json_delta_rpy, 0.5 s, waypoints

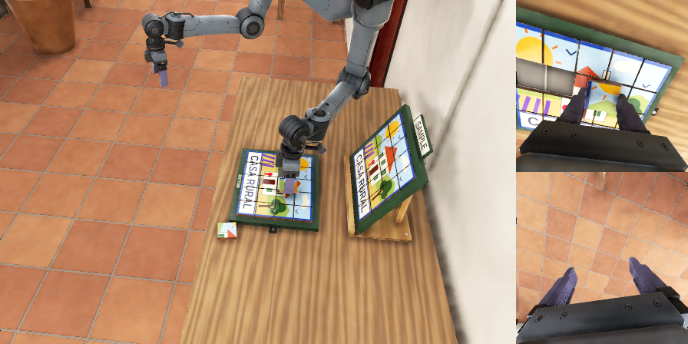R 540 -293 942, 0 0 -100, 0 100 0, 94. L 318 374 901, 0 1 -100, 44 90 1, 54. Base. Camera 817 1173 1873, -31 -64 -71, -91 41 3

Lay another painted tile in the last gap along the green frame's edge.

{"right": {"position": {"x": 0.0, "y": 0.1, "z": 0.0}}, "left": {"position": {"x": -55.4, "y": -106.3, "z": -5.0}, "rotation": {"roll": -0.3, "pitch": 0.1, "yaw": -3.4}, "grip": 0.47}, "base": {"forward": 0.1, "left": -0.2, "turn_left": 0.0}}
